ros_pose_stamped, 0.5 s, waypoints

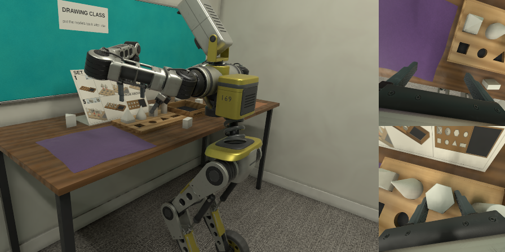R 474 -51 53, 47 26 -84, 48 -88 0, 58. L 342 215 185, 0 0 -100, 0 -100 0, 110. Base. Camera -569 989 437, 57 -76 -31, -79 -61 5
right_pose: {position: {x: 0.4736, y: -0.0510, z: 0.0533}, orientation: {x: -0.929, y: -0.239, z: -0.273, w: 0.070}}
right_gripper: {position: 0.0584}
left_pose: {position: {x: 0.3421, y: 0.2146, z: 0.1850}, orientation: {x: 1.000, y: 0.001, z: 0.000, w: 0.000}}
left_gripper: {position: 0.1100}
base: {forward: 0.0000, left: 0.0000, turn_left: 0.000}

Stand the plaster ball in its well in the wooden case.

right_pose: {position: {x: 0.4775, y: -0.0605, z: 0.0957}, orientation: {x: -0.929, y: -0.239, z: -0.272, w: 0.070}}
left_pose: {position: {x: 0.3422, y: 0.2145, z: 0.1854}, orientation: {x: 1.000, y: 0.001, z: 0.000, w: 0.000}}
base: {forward: -0.0003, left: -0.0001, turn_left: 0.000}
